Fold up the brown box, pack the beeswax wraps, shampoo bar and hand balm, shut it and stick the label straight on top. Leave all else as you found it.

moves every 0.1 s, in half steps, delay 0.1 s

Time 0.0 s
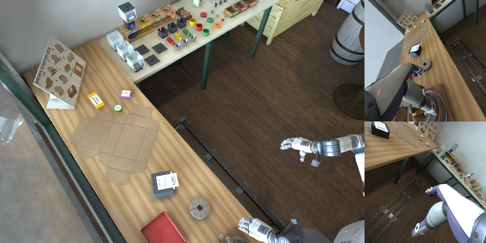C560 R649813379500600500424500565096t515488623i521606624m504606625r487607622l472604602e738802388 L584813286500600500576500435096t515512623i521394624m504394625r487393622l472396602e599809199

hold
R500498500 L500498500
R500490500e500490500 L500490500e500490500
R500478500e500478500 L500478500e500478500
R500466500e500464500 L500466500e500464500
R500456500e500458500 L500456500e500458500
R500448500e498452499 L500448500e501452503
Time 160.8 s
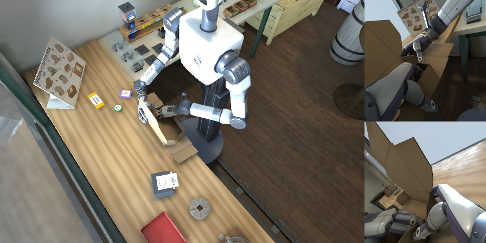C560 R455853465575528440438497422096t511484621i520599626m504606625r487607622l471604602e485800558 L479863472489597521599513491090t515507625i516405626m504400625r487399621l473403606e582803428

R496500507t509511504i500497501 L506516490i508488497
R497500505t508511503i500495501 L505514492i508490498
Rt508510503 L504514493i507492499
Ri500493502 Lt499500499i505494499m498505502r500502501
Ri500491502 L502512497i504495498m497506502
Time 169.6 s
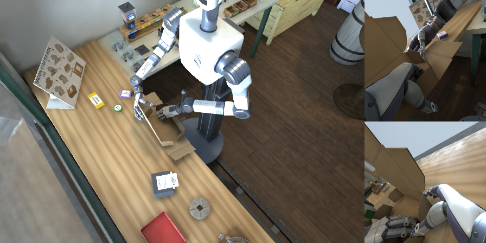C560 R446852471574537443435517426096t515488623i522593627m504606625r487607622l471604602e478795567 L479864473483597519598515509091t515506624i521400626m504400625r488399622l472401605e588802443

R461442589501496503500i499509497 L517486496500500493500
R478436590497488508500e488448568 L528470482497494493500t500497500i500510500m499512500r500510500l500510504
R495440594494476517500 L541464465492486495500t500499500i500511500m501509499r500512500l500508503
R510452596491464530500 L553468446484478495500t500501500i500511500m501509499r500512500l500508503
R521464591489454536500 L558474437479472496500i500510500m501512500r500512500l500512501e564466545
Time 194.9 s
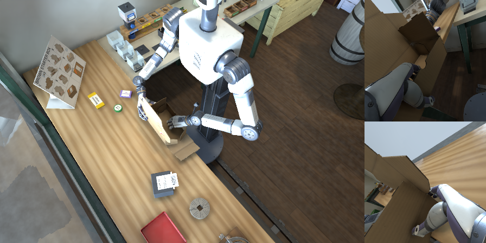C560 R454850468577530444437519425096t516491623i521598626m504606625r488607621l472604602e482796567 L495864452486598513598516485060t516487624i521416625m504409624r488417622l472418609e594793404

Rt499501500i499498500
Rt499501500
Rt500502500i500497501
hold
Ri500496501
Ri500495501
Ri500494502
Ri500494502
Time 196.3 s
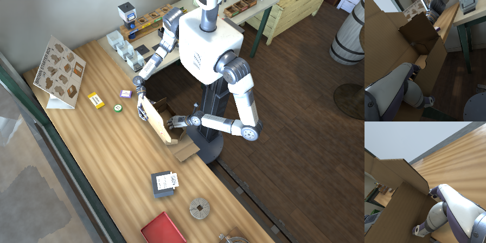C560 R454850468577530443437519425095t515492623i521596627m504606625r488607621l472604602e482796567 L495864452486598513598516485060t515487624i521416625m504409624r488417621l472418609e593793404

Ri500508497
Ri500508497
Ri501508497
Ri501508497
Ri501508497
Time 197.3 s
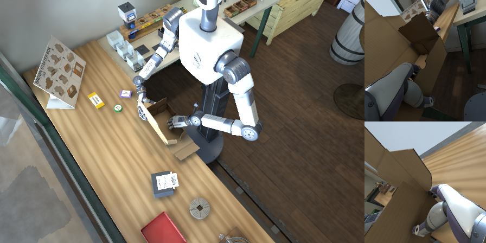C560 R454850468577530444437519425096t515492623i521606624m504606625r488607621l472604602e482796567 L495864452486598513598516485060t515487624i521416625m504409624r488417621l472418609e593793404

hold
Rt501501501
hold
hold
hold
Rt501500500
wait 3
Rt501499499
hold
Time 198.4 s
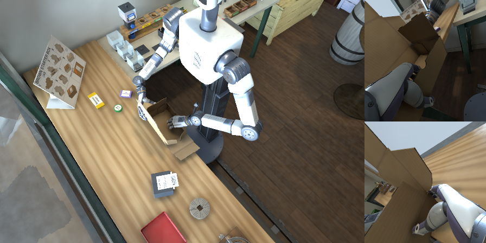C560 R454850468577530444437519425096t516493624i521606624m504606625r488607621l472604602e482796567 L495864452486598513598516485060t515487624i521416625m504409624r488417621l472418609e593793404

Rt501500500
Rt501500500
hold
hold
hold
hold
Ri500499501
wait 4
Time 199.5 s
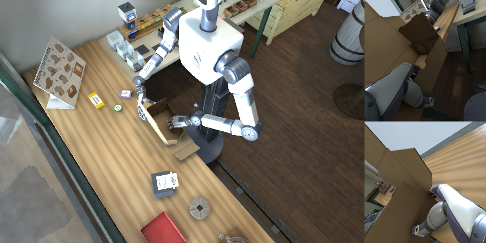C560 R454850468577530444437519425096t516492623i521606624m504606625r488607621l472604602e482796567 L495864452486598513598516485060t515487624i521416625m504409624r488417621l472418609e593793404

Ri500498500
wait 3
Ri500498501
Ri500496501
Ri500494502
Ri500493502
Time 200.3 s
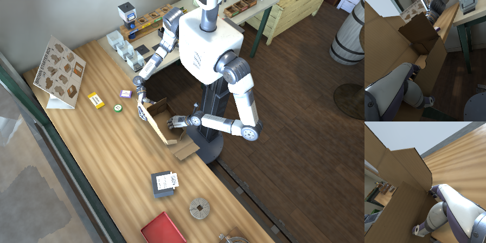C560 R454850468577530444437519425096t516492623i521605624m504606625r488607621l472604602e482796567 L495864452486598513598516485060t515487624i521416625m504409624r488417621l472418609e593793404

Ri499493502
Ri499494502
Rt501500500i499494501
Rt501500500
Rt501500500
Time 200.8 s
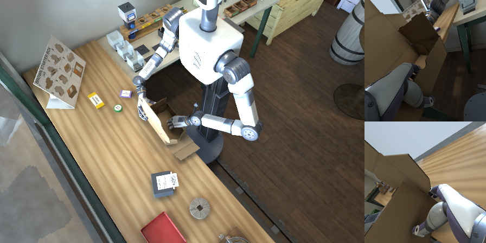C560 R454850468577530444437519425096t516492623i521599626m504606625r488607621l472604602e482796567 L495864452486598513598516485060t515487624i521416625m504409624r488417621l472418609e593793404

Rt500501500
Ri500496501
hold
R501498498502500497500i500495501
R502486501510504492500t501500500 L509524496
R504474500517510487500 L509528496
R510476495517518492500i500495501 L511530498
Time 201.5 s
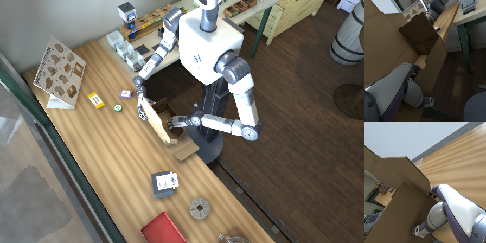C560 R454849468577530444437522426095t515492623i520597626m504606625r488607621l472604602e482795568 L495864452486598513597516485060t515487624i521416625m504410624r488417621l472418609e593793404

R515488488513526499500i500495501
R514504481506530506500i500494501
R514514478501530510500
R514526478500526514500t504502501i501496501
R509532482500522519500
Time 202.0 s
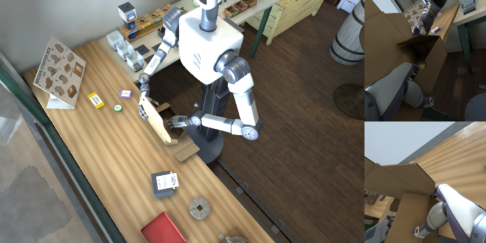C560 R456847466565535432424528442096t517489622i520594627m504606625r488607621l472604602e488792573 L495864452485598513597517485059t515488624i521416625m504410624r488418621l472418609e594793405

R503528488492512523500i500499501
R500520493487504528500t496503501i500506499
R498512496490502520500t494503500i500509498
Rt490504500i500512497
Lt500506501i500493501m500496502r500493501l500495500
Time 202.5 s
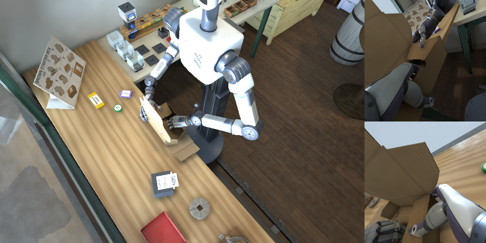C560 R457851463552540425416512448096t525488622i521597627m504606625r488607621l472604602e499795568 L495865452484598513597518485060t515488624i521416625m504410624r488417621l472418609e594793405

Rt487503501 Lt500516500i500486500m500492501r500484500l500483496
Rt486503501
R501510498498500503500t485504500 Lt500507500i500496500m500498502r500492500l501494499
Rt484504500 L501524498t500505500i500497500m500497503r500494500l500497499
Rt484504500 Lm500496504r500498500
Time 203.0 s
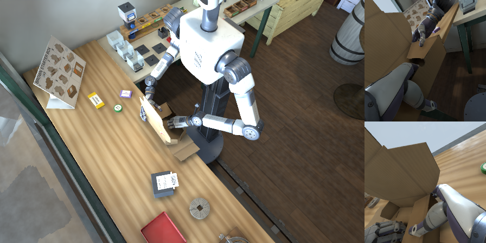C560 R457851463552540425416512448096t524489622i521606624m504606625r488607621l472604602e499795569 L496865452485598513597517485083t515502624i521403625m504405622r488403621l472403606e594793405

Rt483504500 Li500498500m499495504
Rt482504500 Lm499494504
Rt481505499 L503514499t500502500i500498500m499491504r500498500l500498499
R498512499t480505499 L502480497506498487500
Rt480505499 L497442498510496488500i500499500m499490503
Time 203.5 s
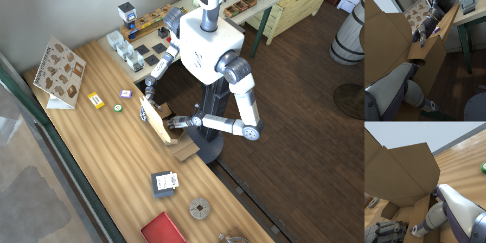C560 R457851463552540425416513448096t522489622i521606624m504606625r488607621l472604602e499795569 L496865452485598513597517485087t515505625i521401625m504405624r488401621l472401605e595792405

Rt480505499 L488408504514494490500m500497500
Rt479506499 L484406518513496494500m500502499
Rt478506499 L472446541m500504498
Rt477506499 L460492555
Rt477506498 L466530547
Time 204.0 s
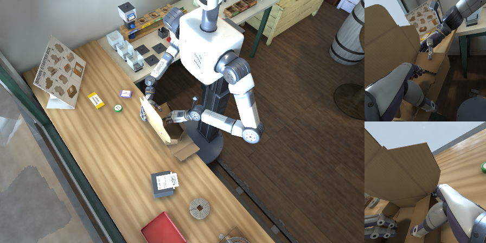C560 R457851463552540425415513448096t520489622i521606624m504606625r488607621l472604602e498795569 L494848455490597522599513490093t515507625i521400625m504399626r488399621l472400605e593791400

Rt476507498 L477548528
Rt476508498 L486552519
Rt476508498 L484550521e481518526
Rt477509498 L483548523e480518525
Rt480509499 L484544521e482514524
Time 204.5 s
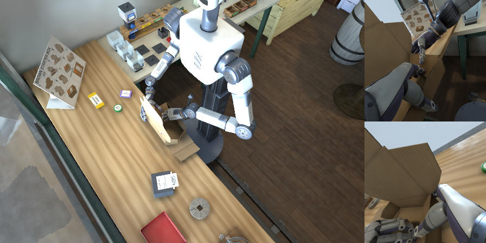C560 R457851462552540425415514449096t515487622i521606624m504606625r488607621l472604602e499795569 L488858464490597522599513490092t515507625i521399625m504400625r488399621l472400605e586797409

Rt483509499i501500500 L490540512e487510520
Rt485510500 L495536504e491506514
L496522500e496504507
Rt486509500 L498520499m500499501e496504502
Rt488508500 L498518499500500493500i501498500e492502497
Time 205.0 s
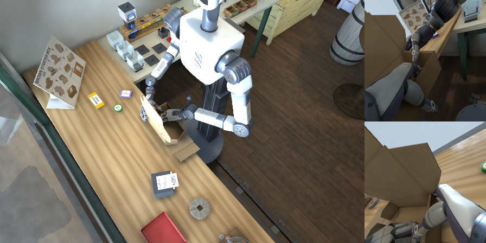C560 R457851463552540424415513449096t514486622i521605624m504606625r488607621l472604602e499795569 L486864467488597522598515490091t515507625i520401626m504400624r488399621l472400605e584799414

Lm500499502e490502496
Rt491507501i500501500 Li502498499
Rt491507501 Lt500499500i502497499
Rt493507501 Lm499499503
R492500505499494494500t495506501i500501500
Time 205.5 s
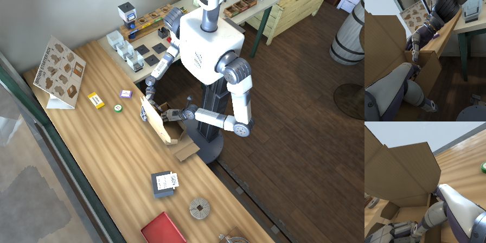C560 R457851463552540425415513449096t517486622i521606624m504606625r488607621l472604602e499795569 L486864467487597522598516491091t515507625i521401626m505400624r488399621l472400605e585800414

R491486511502490485500t494506501 Li502497499
R486480515503482481500t495504500 Li501496499
R485482516499472483500t499502500 Li501497499m498499502
R485488516495468490500t498498500 Lt500501500
R485494516493466496500t500496500i500501500
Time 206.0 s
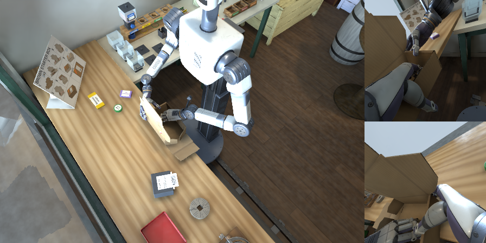C560 R456848466565535432424523440096t513492623i521606624m504606625r488607621l472604602e489793572 L486864467486597522598516491091t515506625i522400625m505400625r488399621l472400605e585800414

R484502514493468500500t500496500 Lm498499502
R484510514489468502500t500498500 Li500499500
R487520509483478508500t500499500
R493530503477490514500t502499500
R502532494474504515500 Lm498499502
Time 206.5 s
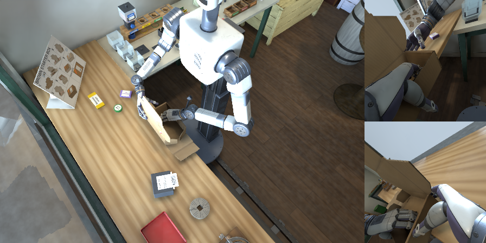C560 R454849470580530448442516420096t513488623i521606624m504606625r488607621l472604602e479795567 L486864467486597522598516490092t515507625i521399625m504400625r488399621l472400605e585800414

R509526486473512513500
R506516487480514509500 L497512501
R503510492 L491500506499498490500
R500504496 L486494515i501499500m498499501
R505504492t498503501 L482488522
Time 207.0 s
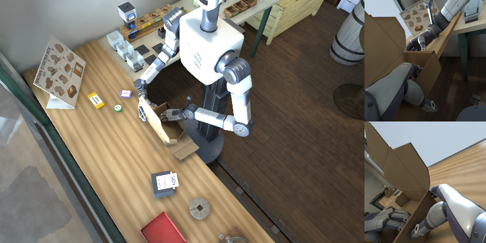C560 R455853468574528438437496423096t517485622i521606624m504606625r488607621l472604602e486800559 L486864467487597521598515491092t515507625i521400625m504401626r488399621l472400605e585800415

R509502489 L478488527t500496501i501500500m501499499r500505500l500503502
R514502485t498506502 L477490533t500489502i502501500m501502499
R515502484t498509503 L478492536t500482503i503502501m501504499
R519504481t499511504 L479496537t500484502
R517504480t500515505 L484498530t500492501i505496500r500501500l500501501
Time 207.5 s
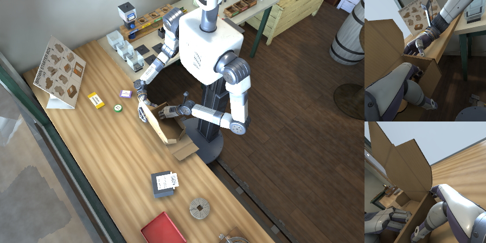C560 R455853466575528440438497422096t514479619i521606624m504606625r488607621l472604602e486800559 L482862471490597520599512493077t516499626i515413627m503401626r488404621l472403606e581802419

Rt500518506 Lt500502499i505493499m501500500
R509504489t500519506 L496504507t499507499i505491499r500502500
R509504494t501522507 L500514504t499508499i505490499l500501500
R504502498t501524507 L503520499t499506499r500502500
R500502504t501525507 L507522493t500504499i505490499m500499500
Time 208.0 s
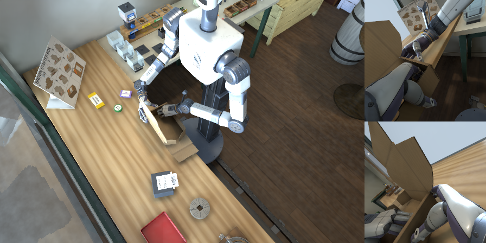C560 R456853466575528441439498421096t514479619i521606624m504606625r488607621l472604602e486800558 L480863474489597521599512493073t515497626i516414627m504403626r488406621l472406607e580803421

R495502504t501525507 L507518488t500503499l500498499
R493502503t500523506 L507518488t500503499i504492498m499500500
R493502500 L505516492t500504499i503491498r499494501l499491496
Ri500499500 Lt500505499m498501500r499497501l500494497
Rt501512502 Li503491499m498502501r498497501l499494497
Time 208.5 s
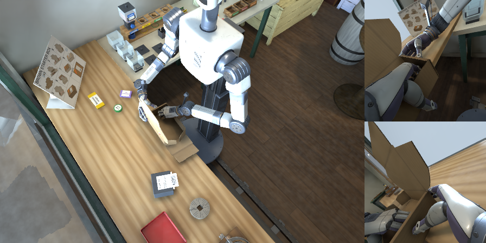C560 R455854468575528439438497422096t515494625i521607624m504606625r488607621l472604602e486800559 L481864472488597521599515492085t515503625i519407626m506398625r489404621l473408608e581802419

Rt500510502 Li503492499m498504501r498496500l499495498
Rt501508502 Li504492499
Rt501507501 Li504491498m498506501r497496500
Rt501505501 Li505490498l500498499
Rt501505501 Lm497507501
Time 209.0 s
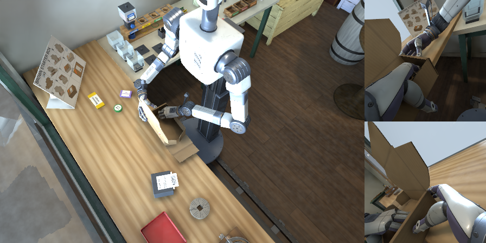C560 R455854468574528439437497422096t515494625i521605624m504606625r488607621l472604602e486800559 L482864472487597521599515492091t515506624i519404626m505396624r487398621l472400605e582802419

Rt500503501 Li506489497m497508502r500500501
Rt501502501 L500512500i506488497m497509502r500501501
Rt501501500 Li507487496m497510502r500502501
Rt501499500 Li507486496m496510502
R497500498t500498499 L501512498m496511502r500503500
R486500500t500496498 L503514492502502494500i508485496m496512502
R470498507t500495498 L506514487m496513502r500503500
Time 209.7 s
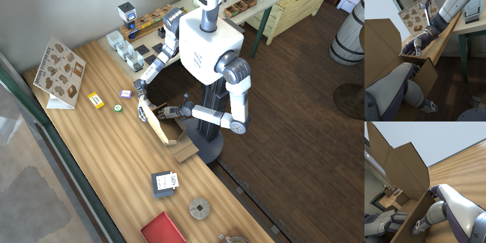C560 R454853467574528439437496422096t515491623i521605624m504606625r488607621l472604602e486800559 L482864471487597521598515491092t515506624i521402626m505396625r487398622l472400605e582802419

R456496529t501494498e470492510 L508516484500504493500i506488496r500502500
R450494553499498502500t500498500e467486522 L510516485t500504500i505488495m496508503r501498500l500497498
R454488577498492511500t500500501e468480536 L506516487t500505499i503490495
R466478585498486522500 L509508486t500505499r501495500
R489464578497476538500t500501501 L516480475i501495497m496508502r500497500e501486461
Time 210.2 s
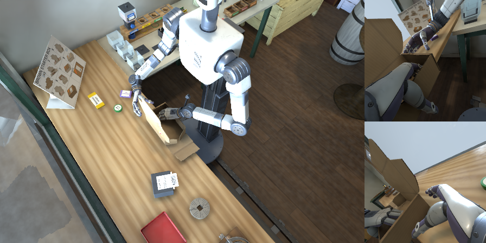C560 R444852479574531441440493421096t515487623i521605624m504606625r488607621l472604602e480798562 L483864469487597522598516489096t515510623i526390622m504396626r488397622l473400604e582801416

R514456561495468549500 L526446459i500498499e516474444
R531454548494462555500 L534412453496496495500t500499500i496506503m499502500e536468447
R540454542494462555500 L542398453492494497500i495510505m501494499
R543456529493462557500 L546396453491490499500m502493498
R547460508493462557500 L546402449496488495500m502494498
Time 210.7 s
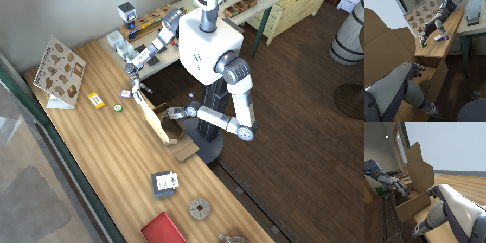C560 R449842494569560459473469409096t515488623i521605624m504606625r488607621l472604602e479789577 L491847459489598518599512492096t515511623i523392623m501400627r487395622l473400605e589795406

R552468469492464554500 L549422429507486485500i499502501m502497499
R559476433493464552500 L552446410520484472500
R564482406494466551500 L556472393535482460500
R565486397495468549500 L555492390543482454500
R565488397493470548500 L554500388547480452500
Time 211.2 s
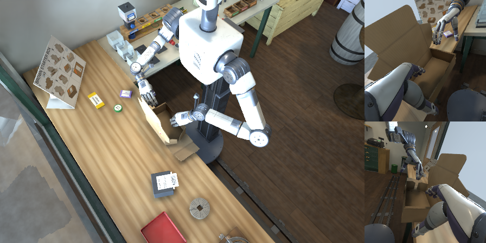C560 R462836482545585473518462409096t515488623i521605624m504606625r488607621l472604602e480787580 L505832440506595532600492505096t515511623i521396625m504395625r488395622l473400605e599780389

R563490400493470548500 L558502390545482455500
R559490407494472543500 L564506394535488468500
R549492422495476535500 L572516404522496488500
R530494453496486521500 L580526418507506511500
R512498481 L584532435494514529500
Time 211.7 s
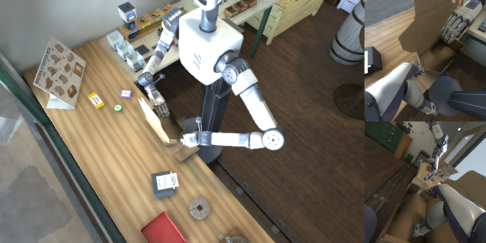C560 R475834459518595476552470420096t515488623i521606624m504606625r488607621l472604602e476795567 L521834415524578558594465508096t515511623i521397625m504395625r488395622l473400604e604755373

L569530458485516535500
L553526472482516532500
R499502502500500500500 L540520482484514530500
L539522480485514528500
L539522480485512528500e529492521
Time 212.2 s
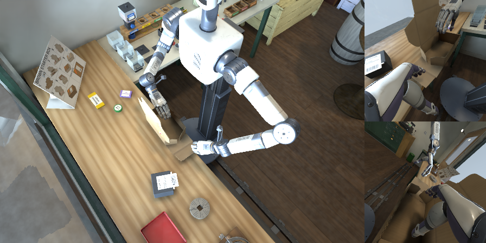C560 R476834459516596476553471420096t515488623i521606624m504606625r488607621l472604602e476796565 L535841405508588546600492498096t515511623i521397625m504395625r488395622l473400604e613740373

L541522481486514526500e535508531
L540520485486514526500
L538520484485514528500
L545526477480516535500
L564536467476522546500e570568618
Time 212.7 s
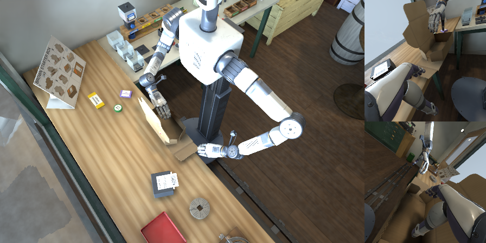C560 R476834459516596476553471420096t515488623i521606624m504606625r488607621l472604602e476796565 L544846400491593534598515486096t515511623i521397625m504395625r488395622l473400604e621741380

L579542460471524553500e564596649
L586544462470524555500e536606646
L558534475477518540500e504578590
L524518489
hold
